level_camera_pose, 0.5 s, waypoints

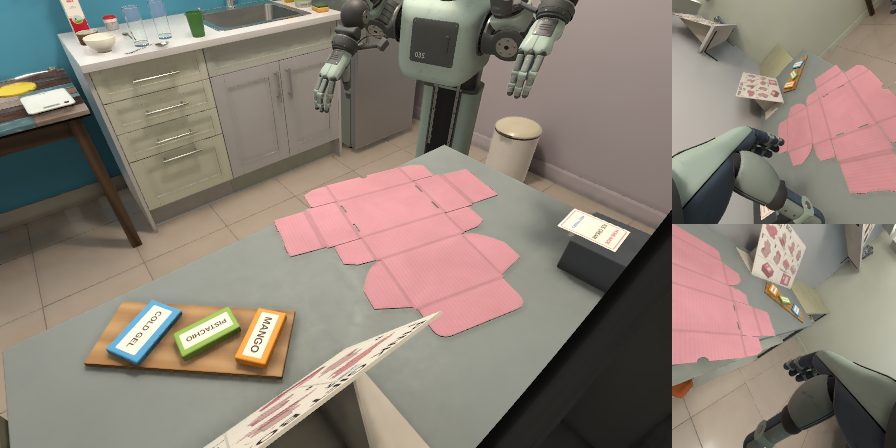R -8 389 930, 0 100 0, -60 0 -80, 81, tips 13 -10 103, 18 89 104, 3 90 105, -11 90 102. L 367 294 770, 0 100 0, 60 0 80, 81, tips 13 10 103, 18 -89 104, 3 -89 105, -11 -90 102. Base. Camera 1379, -2 65 76, 100 3 0
R498597482500600500440500420081t500500500i500500500m500500500r500500500 L592573443500600500560500580081t500500500i500500500m500500500r500500500 B500500500

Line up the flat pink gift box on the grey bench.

B565365644
